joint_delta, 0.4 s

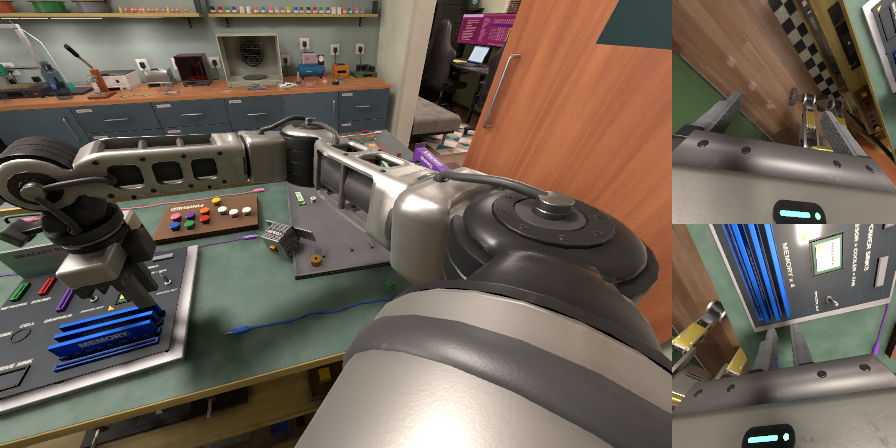R joints 83 26 -79 92 -96 98 12, 464 -85 106, 1 0 -100, 80 -61 1, 19. L joints 135 68 -106 94 -70 115 -151, 380 384 318, 0 0 -100, 0 -100 0, 110. Torso joints 415. Base. Head -55 40. Camera 89 -70 438, 44 -63 -64, -82 -57 0

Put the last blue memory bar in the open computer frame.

R474697519689520505500500 L500501500501500500500500
